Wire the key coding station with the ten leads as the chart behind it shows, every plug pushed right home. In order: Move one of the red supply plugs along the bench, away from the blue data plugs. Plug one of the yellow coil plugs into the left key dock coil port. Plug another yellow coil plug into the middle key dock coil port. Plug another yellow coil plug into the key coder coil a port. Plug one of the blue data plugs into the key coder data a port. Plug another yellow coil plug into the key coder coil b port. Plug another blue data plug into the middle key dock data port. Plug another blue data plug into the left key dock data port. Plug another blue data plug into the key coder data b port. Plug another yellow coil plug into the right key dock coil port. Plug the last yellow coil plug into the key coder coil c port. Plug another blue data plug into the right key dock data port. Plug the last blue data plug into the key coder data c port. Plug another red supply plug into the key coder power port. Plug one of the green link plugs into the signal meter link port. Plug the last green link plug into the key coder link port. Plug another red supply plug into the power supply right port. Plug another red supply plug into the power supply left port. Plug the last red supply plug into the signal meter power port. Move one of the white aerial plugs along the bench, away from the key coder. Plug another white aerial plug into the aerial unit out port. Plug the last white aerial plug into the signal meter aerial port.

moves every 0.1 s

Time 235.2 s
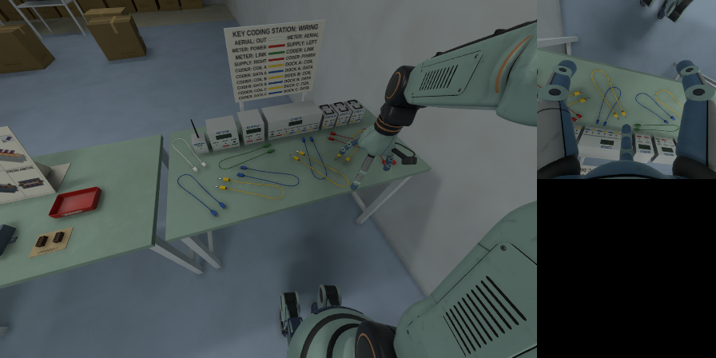C553 R574609344499600500400499500142t500418647i571541647m429541647e557512267 E500554

hold
B503498503
B512494512
B523488524
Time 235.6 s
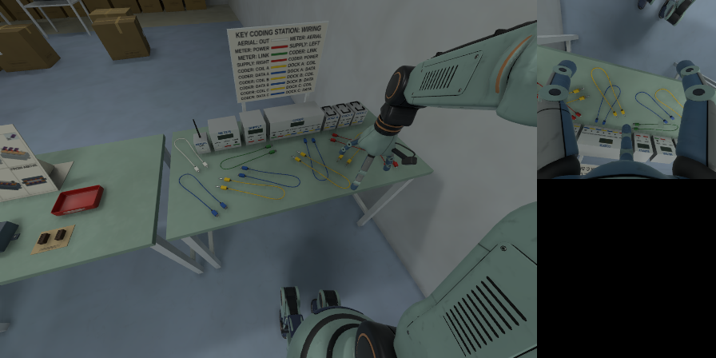C553 R574609345499600500400499500142t500418647i571541647m429541647e558512268 E500553

B534483534
B544479543
B551476550
B555474556
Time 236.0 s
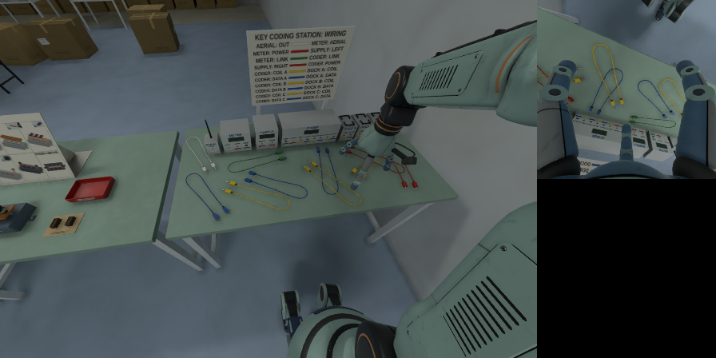C553 R574609344499600500400499500142t500418647i571541647m429541647e556512264 E500553

B557473557
B557473557
B553475553
B547478548
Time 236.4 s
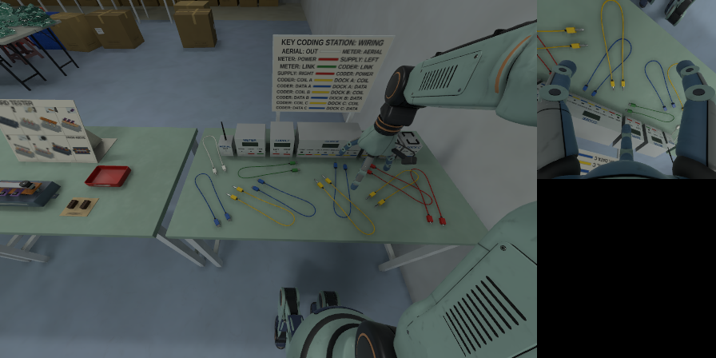C554 R574610344499600500400499500142t500418647i571541647m429541647e556512264 E500554

B538482539
B530486531
B519491519
B507496508
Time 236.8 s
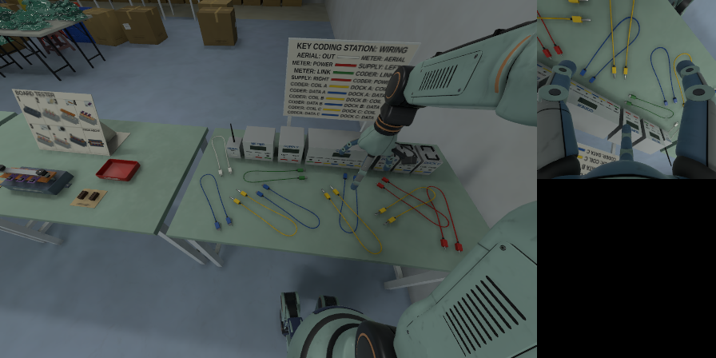C554 R574610344499600500400499500142t500418647i571541647m429541647e557512266 E500554

hold
hold
hold
hold
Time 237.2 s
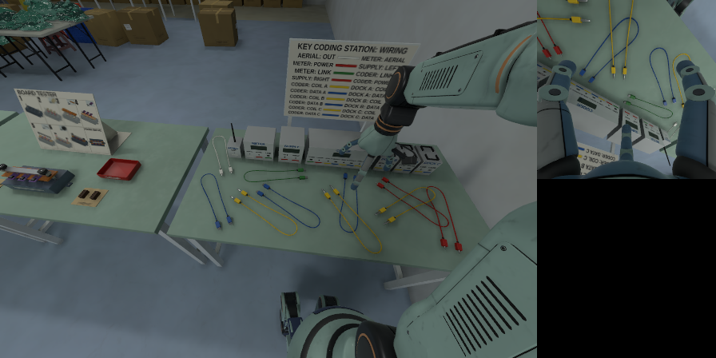C553 R574609344499600500400499500142t500418647i571541647m429541647e557512267 E500553

hold
hold
hold
hold
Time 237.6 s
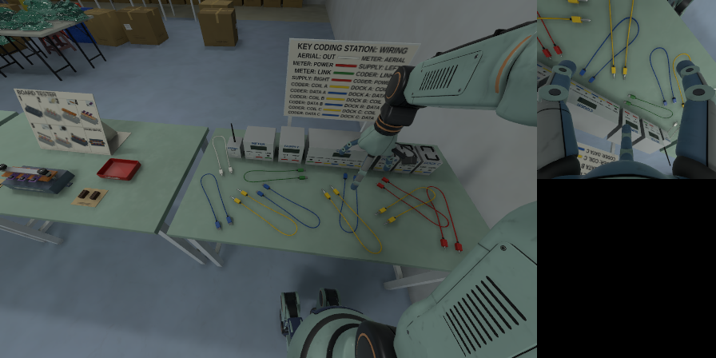C553 R574609344499600500400499500142t500418647i571541647m429541647e557512267 E500554

R512500498500503499500t500505500i495497500m505497500
R526499494500507499500t500512500i490494500m510494500
R540498490500510499500t500511500i490494500m510494500
R549497486500512498500t500509499i491495499m509495499
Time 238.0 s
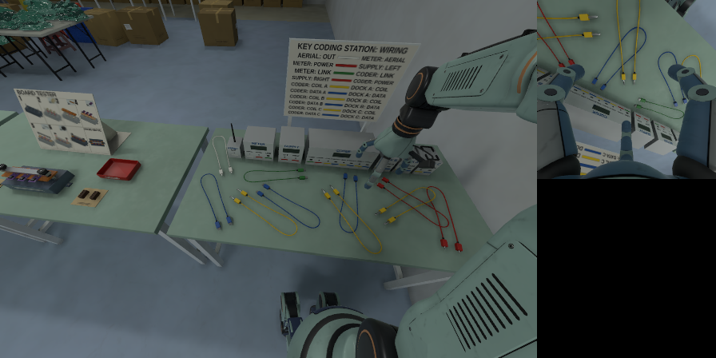C553 R587609341500600500401500511123t500430647i560535647m440535647e559512266 E500554

R551497482500514497500t500506500i491495500m509495500
R551497479500514497500t500505500i490495500m510495500
R550496476500514497500t500506500i490494500m510494500
R548496474499514497500t500507500i490494500m510494500
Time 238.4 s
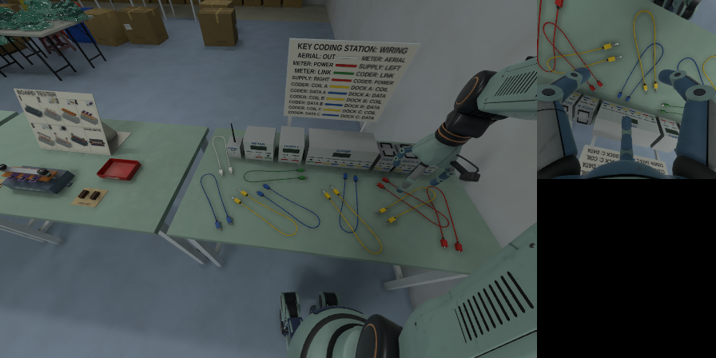C553 R609607332503600500405503532100t500438647i549528647m451528647e563511264 E500554

R547495472499514497500t500508500i490494500m510494500
R546495470500514497500t500508500i490494500m510494500
R543495467500514496500t500508500i490494500m510494500
R541494464499514496500t500509500i490494500m510494500
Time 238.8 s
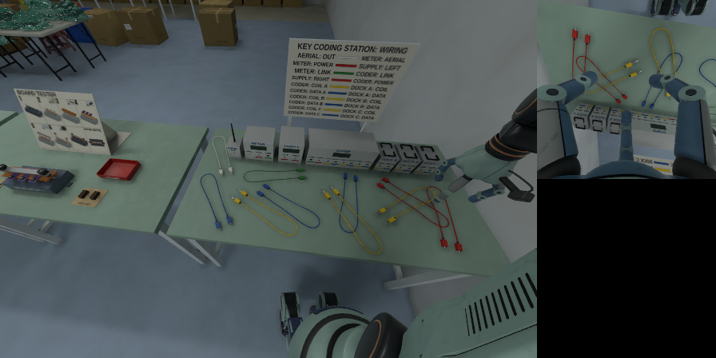C553 R628605318507600499414507551075t500448647i537521647m463521647e566511262 E500554

R540494462499514497500t500509500i489494500m511494500
R538494461499513497500t500511500i489494500m511494500
R535493459499514497500t500512500i489494500m511494500
R531493459499513497500t500512500i495497500m505497500
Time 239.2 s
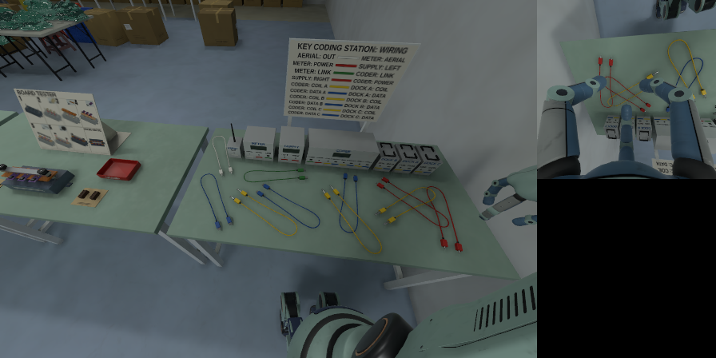C553 R644602300510599497427510568047t500462647i524514647m476514647e569511259 E500554

R524494466499511498500t500512500i495497500m505497500
R516496477499507498500t500513500i496498500m504498500
R508498489t500502499i495497498m505497498
R502500497500501499500t500506497i489493495m511493495
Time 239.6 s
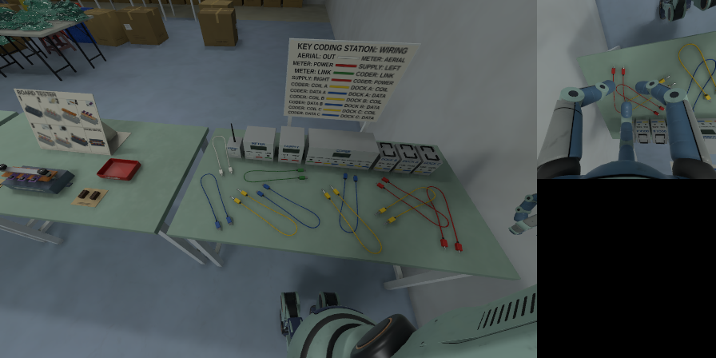C553 R650601292511599495433511574033t500473647i520512647m480512647e570510257 E500554

Rt500503499i497498499m503498499
Rt500510498i492496497m508496497
R500499500t500513496i488493494m512493494
R500494501t500499501i506503502m495503502e501495500
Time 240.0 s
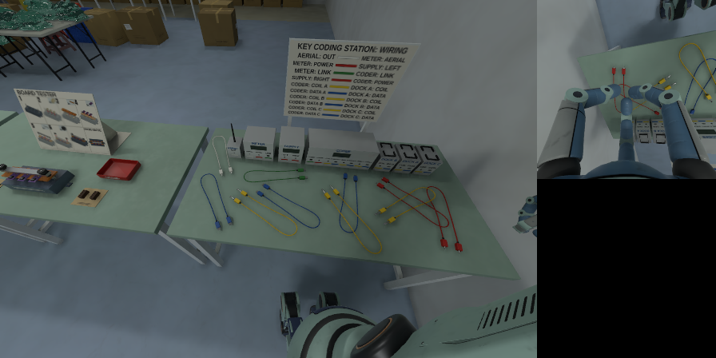C553 R650601292512599495434511574007t500484643i508505641m492505641e570510257 E500554

R500486501t500495503e501486500
R500479502e501478500
R500475502m495503502e501475499
R500475501e501475499
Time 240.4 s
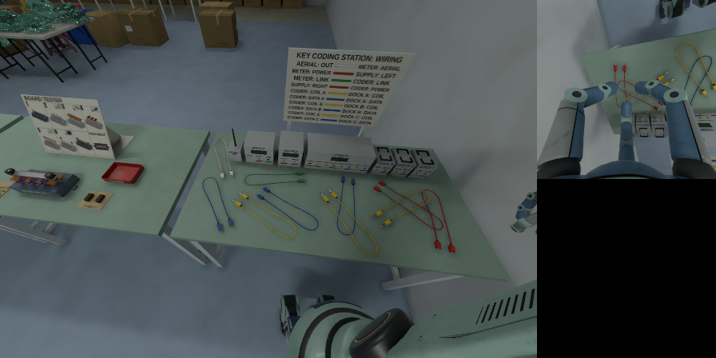C553 R650599293512599496434511574029t500477647i520511646m481511646e570511257 E500554

R500479499e502476499
R500487499e504477500
R500496499e504485501
R500501499
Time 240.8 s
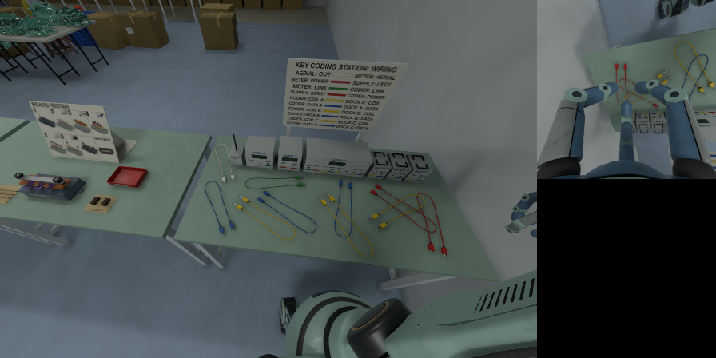C553 R650603293512599495434511574029t500477647i520511646m481511646e571509257 E500553

hold
R500498497500500500500
hold
E498500
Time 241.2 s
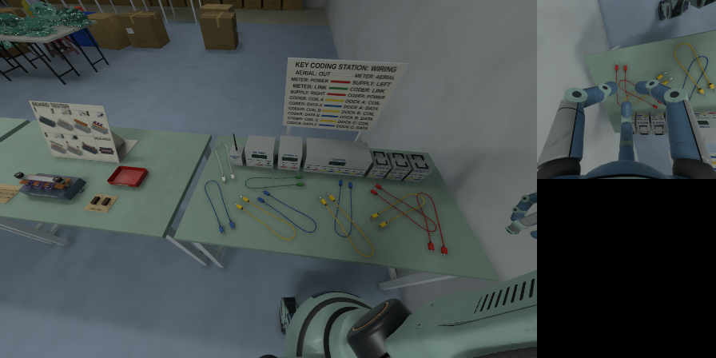C553 R650602293512599495434511574029t500477647i520511646m481511647e571509258 E500553

E485504
E465509
E453512
E460510
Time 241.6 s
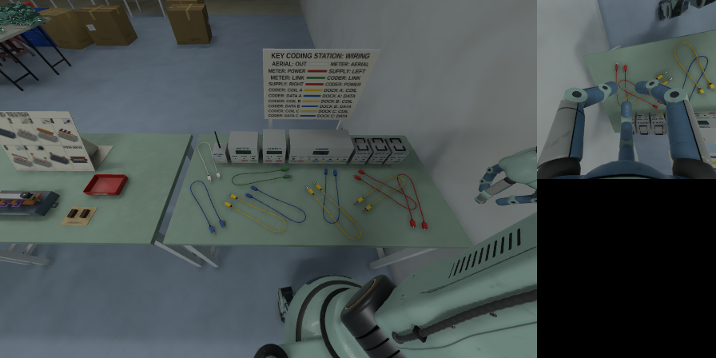C555 R641602314512599497424511564029t500477647i520511646m481511647e568509268 E492556

hold
hold
hold
hold
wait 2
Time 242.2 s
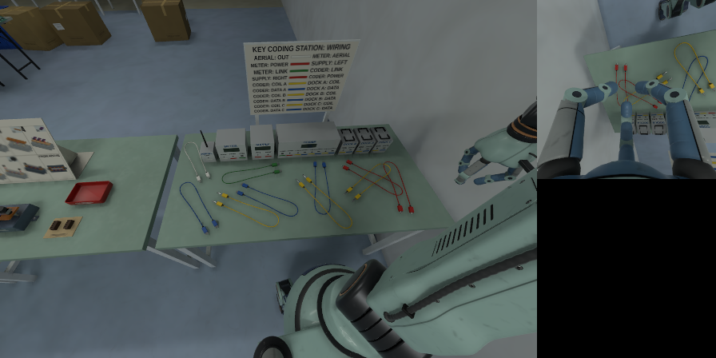C556 R636601322512599497421511560029t500477647i520511646m481511647e566508272 E489556

R499496511499503503500
R498495523499507506500
R495510535498511509500
R490528543497514512500
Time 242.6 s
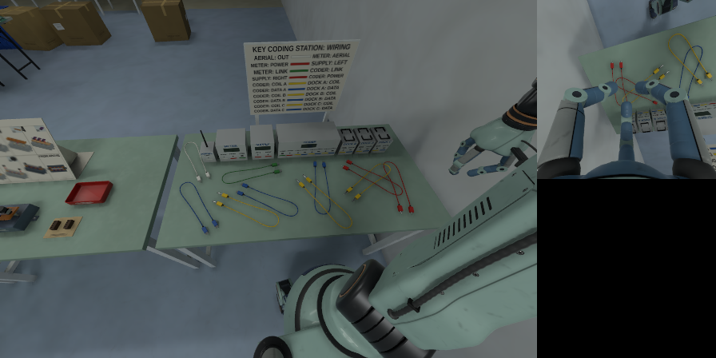C556 R635602330504600495426507567029t500477647i520511646m481511647e572511279 E489556

R488539546498516514500
R487542544499517515500
R487542542500517516500
R488542542501518516500
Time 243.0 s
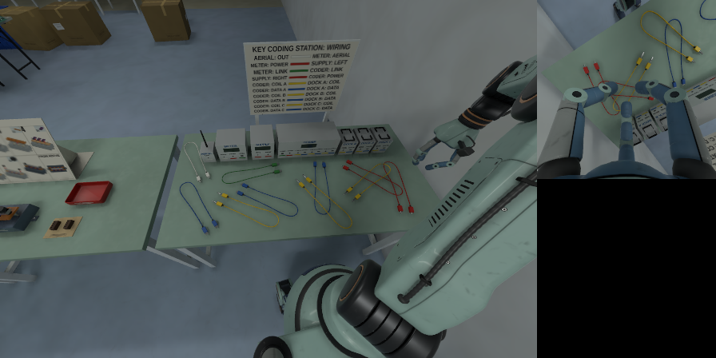C556 R628619350480598493445495583029t500477647i520511646m481511647e586524296 E489556

R489543542503518516500
R488544542504519517500
R488543541505519516500
R488544541506519516500
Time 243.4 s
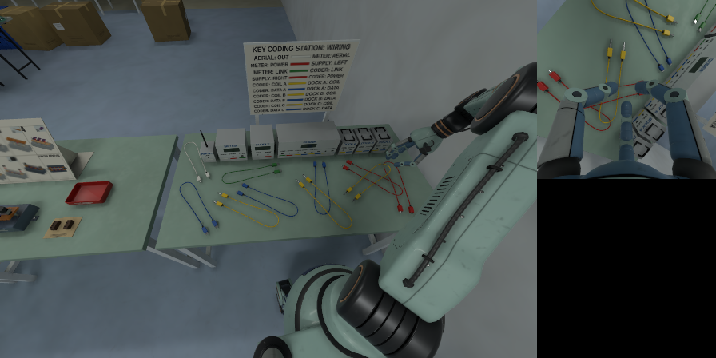C556 R623635366459591503469483594029t500477647i520511646m481511647e597542309 E489556

R487544541507519515500
R487544540508518514500
R488545539509517513500
R488546538508516511500
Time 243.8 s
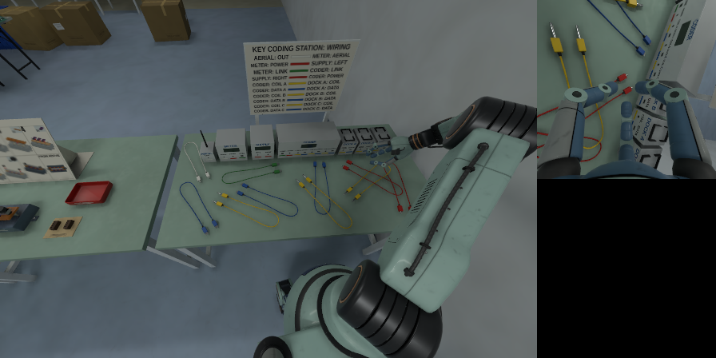C556 R616656387442578526503470595029t500477647i520511646m481511647e604559317 E489556

R489549535508515510500
R491549530508513508500
R495542519506508505500
R497531509503504502500
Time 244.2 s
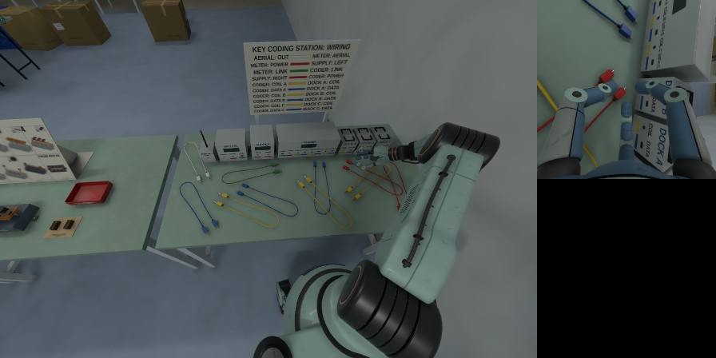C556 R612676400439567542523464590029t500477647i520511646m481511647e607578323 E489556

R499516504
R500505501
hold
hold
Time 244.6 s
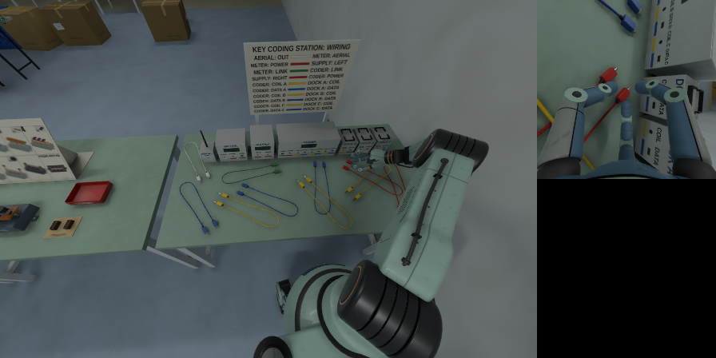C556 R612680401440567544524463590029t500477647i520511646m481511647e607582324 E489556

R500502506
R500505511
R499507513
R499507512500501499500
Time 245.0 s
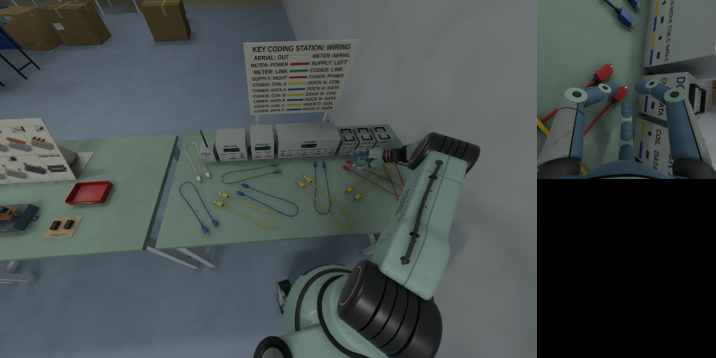C556 R612682404440567544524463590029t500477647i520511646m481511647e606586325 E489556

R500509508
R500512503
R500512500
R500510500
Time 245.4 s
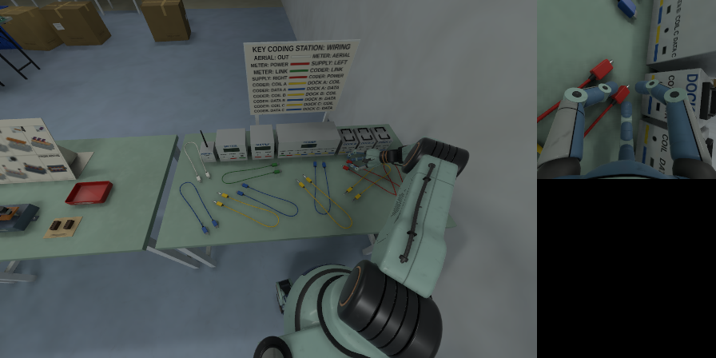C556 R612686406441567544524463590029t500477647i520511646m481511647e606591326 E489556

R500505500
hold
Rt500497501m499500500
hold
Rt500502501i495498500m504496500
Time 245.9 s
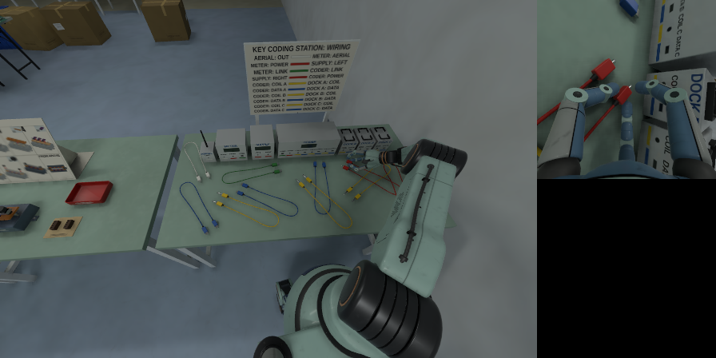C556 R612688406441567544525463589028t500480646i520511646m481512646e606592326 E489556

Rt500505501i493496500m506496500
R500503501t500504499i493496497m507495497
Rt500511495i485492492m515491492
Rt500514493i482490489m519488488
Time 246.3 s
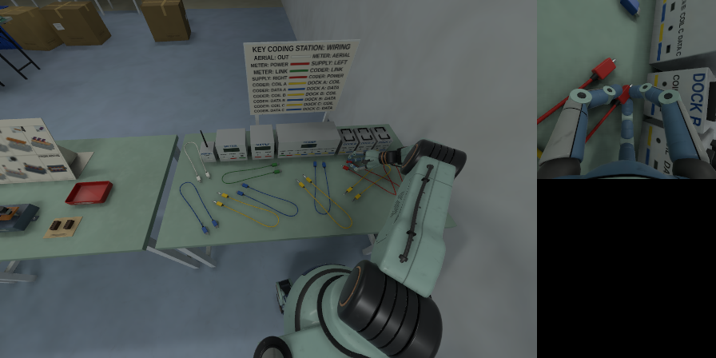C556 R612688406441567544525463590010t500485645i508504642m488510645e606592326 E489556

R500501500t500511495i489494494m513490492
R500501500t500508497i498499500m508490495
Ri499499500m508489494
hold
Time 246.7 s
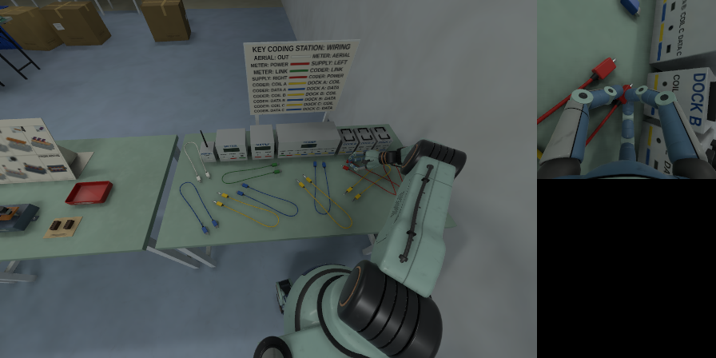C556 R612688407441567544525463589008t500486645i505503641m488510645e606592326 E489556

Rt500509496i498498499m511487492
Rt500510494i496497497m513486490
R500499500t500512493i494496496m515485489
R500488498m514485489
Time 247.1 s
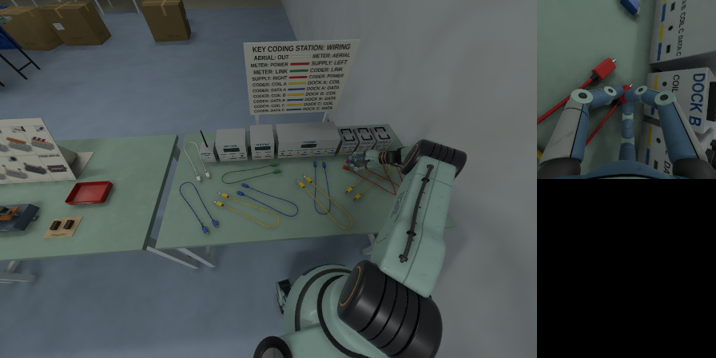C556 R612688406441567544525463590006t500486645i504502640m488510645e606592326 E489556

R501473496500501501500t500507497i500500501m508487494
R503457490502503502500i501501501
R504448483503506503500
R506445477503508504500t500509496i500500499m510487493
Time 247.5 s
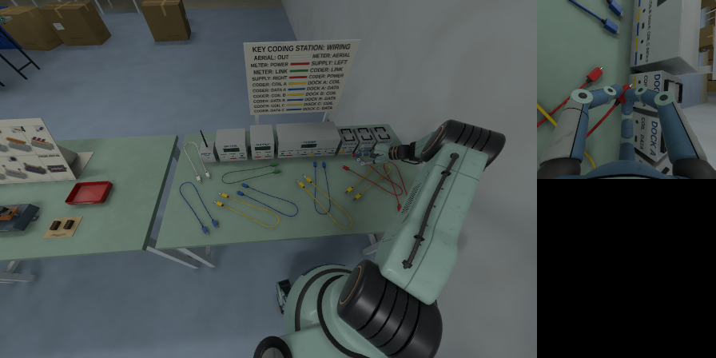C556 R613668401442564551532461586008t500485645i504503641m487509646e606574322 E489556

R506446474503509505500t500511494i496497497m511486491
R507449472504509505500t500512493i495496496m513485490
R507449470504509505500t500513493i495497497m513485489
R507449469504510505500
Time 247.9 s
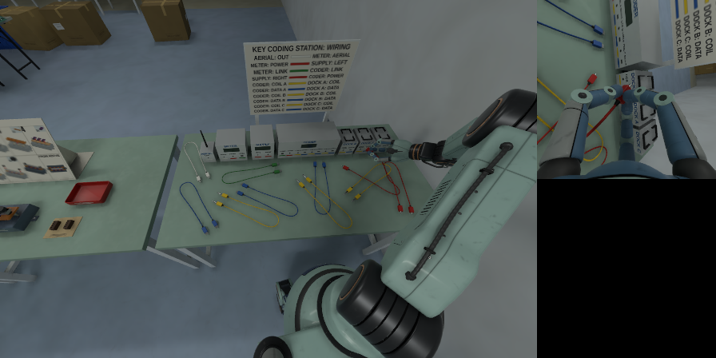C556 R616646389447557563547458578006t500485645i502501639m487508645e604551311 E489556

R507451468505510504500m514485489
R508450467505510504500
R508450467505510504500
R507452467505510504500
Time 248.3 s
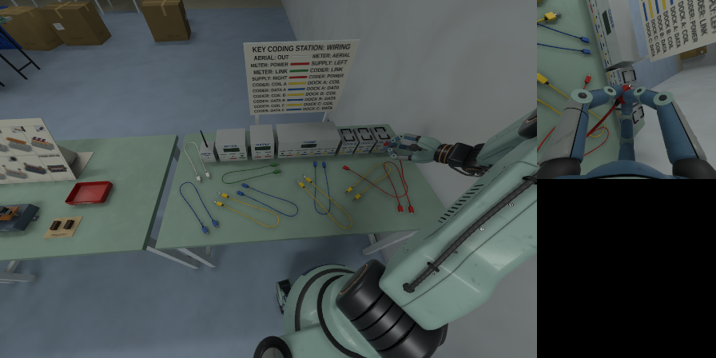C556 R620624375455549575561456565006t500485645i502501639m487508645e599532296 E489556

R507452467506510504500i497498498m513484489
R508451467506510504500
R508452468506509503500
R508451468506509503500
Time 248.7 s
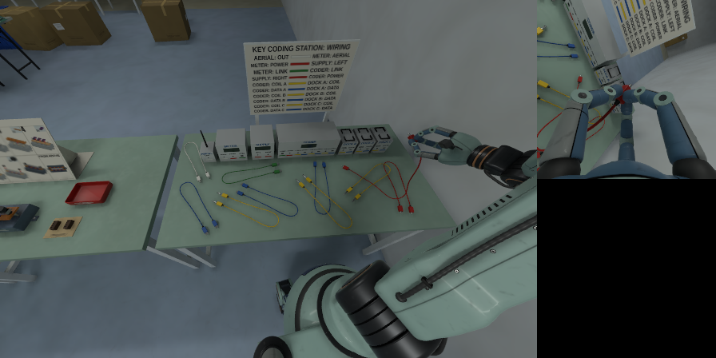C556 R623602360466539585573453550006t500485645i502501639m487508645e590519282 E489556

R507451468505509503500
R507451468505509502500
R508451470505509501500
R508450470505509502500
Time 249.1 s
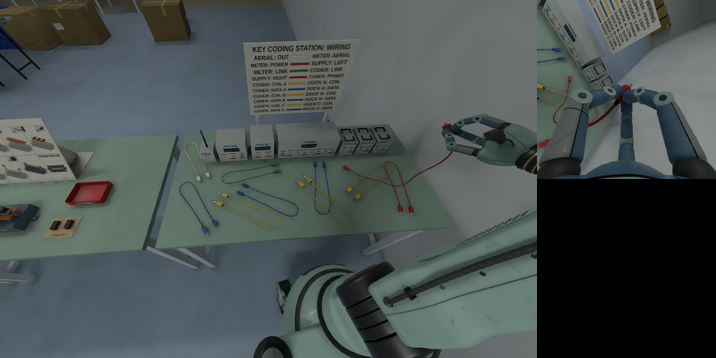C556 R627580347478532592580452536006t500485645i502501639m487508645e576510269 E489556

R507450470505508502500
R507450471505508501500
R507450472505508501500
R507449472505507501500
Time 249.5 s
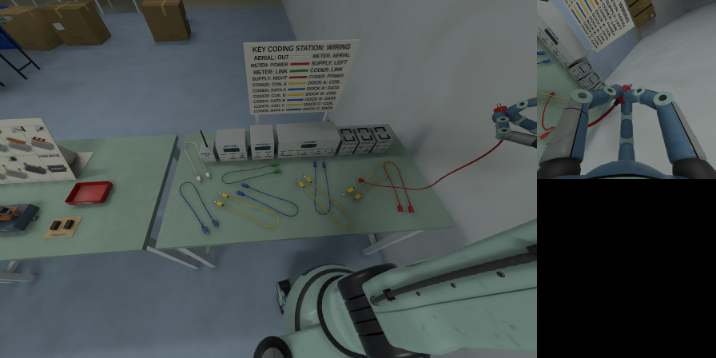C556 R630558334489524596585452522006t500485645i502501639m487508645e561506261 E489556

R507450473505506500500
R506461479503504500500t500514493i498499499m513483489
R504474486
R502486494
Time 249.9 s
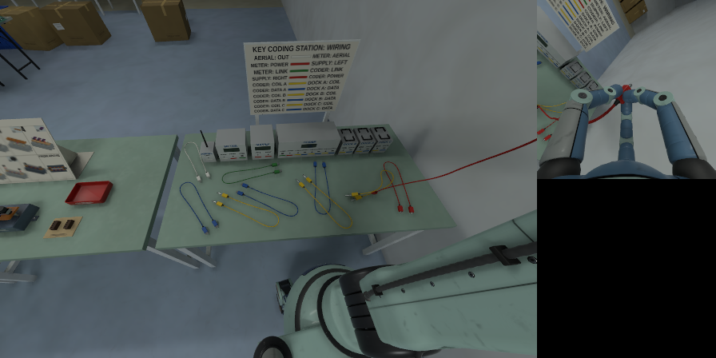C556 R633543325494521598586451516006t500485645i502501639m487508645e554505259 E489556

Rt500510495i504503503m508487493
R500500500
hold
Rt500508496i501501501m507491495
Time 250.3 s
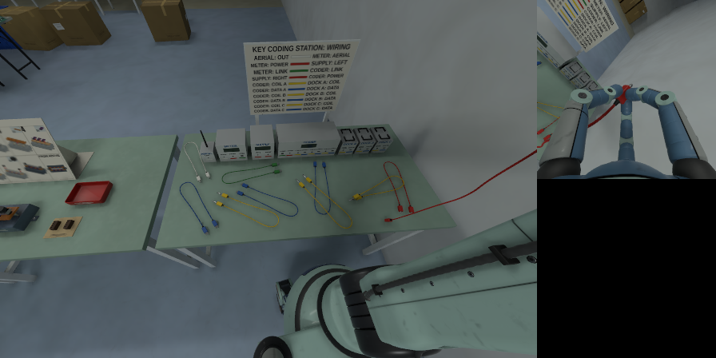C556 R633542325494521598586451516009t500485645i506504641m486508646e553505259 E489556

Rt500506497i502501501m505493496
Rm505492496
hold
Rm506492496
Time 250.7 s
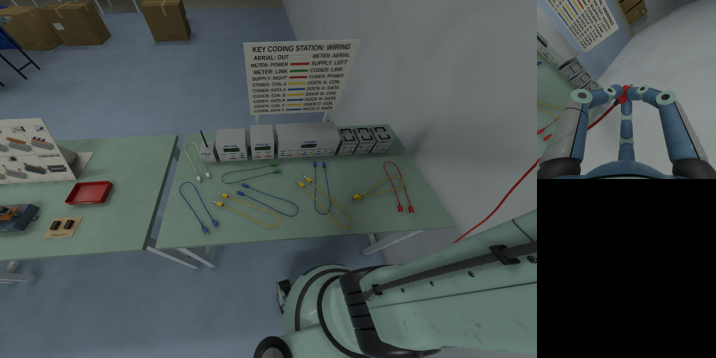C556 R633542325494521598586451516010t500485645i507505642m486508646e554505259 E489556

hold
hold
hold
hold
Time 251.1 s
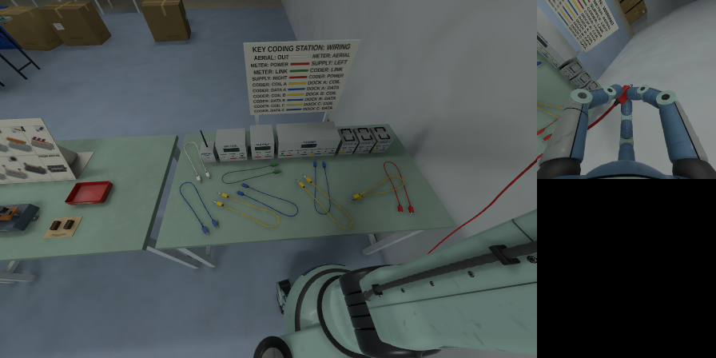C556 R633542325494521598586451516011t500485645i507505642m486508646e554505259 E489556

hold
hold
hold
hold
